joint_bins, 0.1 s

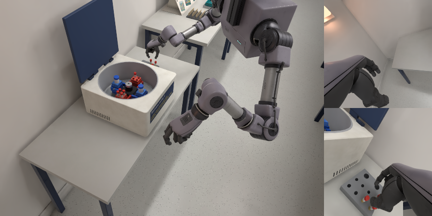R joints -32 43 116 1 -60 68, 335 -482 152, 0 0 -100, 79 -61 0, 18, tips 15 23 124, 22 69 126, 5 43 74, -11 40 66, -27 38 59. L joints 19 40 122 38 -98 20, 504 400 401, 0 1 -100, -100 0 0, 62, tips 15 -8 125, 24 -85 125, 5 -85 126, -11 -40 66, -27 -38 59. Torso joints 527. Base. Camera 785 957 1183, -25 -66 -71, -95 31 4

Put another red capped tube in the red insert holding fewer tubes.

131 121 121 123 131 127 48 128 128 128 128 128 128 128 128 128 128 128 128 128 128 128 128 128 128 128 128 128 164 128 128 128 128 128 128 128 128 128 128 128 128 128 128 128 128 128 128 128
